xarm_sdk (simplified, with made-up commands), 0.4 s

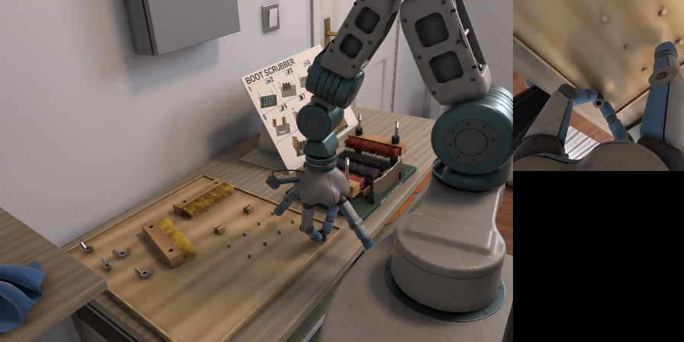R 337 -133 34, 0 0 -100, -5 -100 0, 14, tips 0 -16 156, 116 0 145, 0 17 157, -116 0 145. Base. Camera -45 499 584, 58 -67 -47, -78 -62 -8
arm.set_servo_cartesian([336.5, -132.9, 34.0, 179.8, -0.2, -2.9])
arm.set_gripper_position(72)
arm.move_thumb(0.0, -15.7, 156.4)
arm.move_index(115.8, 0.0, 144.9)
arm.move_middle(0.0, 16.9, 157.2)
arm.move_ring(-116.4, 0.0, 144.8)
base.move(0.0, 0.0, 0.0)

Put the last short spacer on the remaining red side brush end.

arm.set_servo_cartesian([338.4, -152.6, 109.5, 179.7, 0.1, -0.8])
arm.set_gripper_position(0)
arm.move_thumb(0.0, -6.0, 151.3)
arm.move_index(104.8, 0.0, 152.3)
arm.move_middle(0.0, -0.9, 147.8)
arm.move_ring(-105.0, 0.0, 152.9)
